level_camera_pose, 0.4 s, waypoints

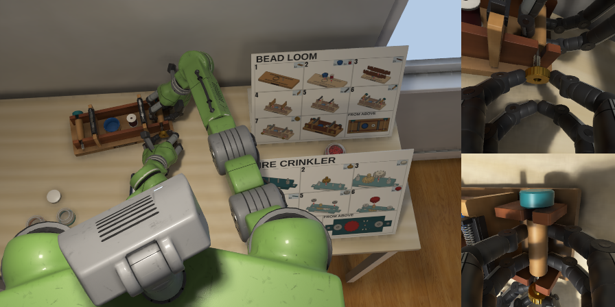R -212 1422 699, -48 87 -11, 84 50 20, 15, tips 18 -16 145, 18 16 145, -18 15 145, -18 -16 145. L -190 1431 613, 6 67 74, 92 -32 22, 22, tips 18 18 147, 18 -20 147, -18 -7 143, -18 7 143. Base. Camera 1469, 0 93 37, 100 0 0
R447855425452587489584550520015t500500500i500500500m500500500r500500500 L452858403506567574592468522022t500500500i500500500m500500500r500500500 B500500500

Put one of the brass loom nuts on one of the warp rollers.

R447857424452587488585549520000t500522489i500472486m500473487r500529485 L452858404506567574593469521007t500491497i500514496m500502499r500498499 B499501500
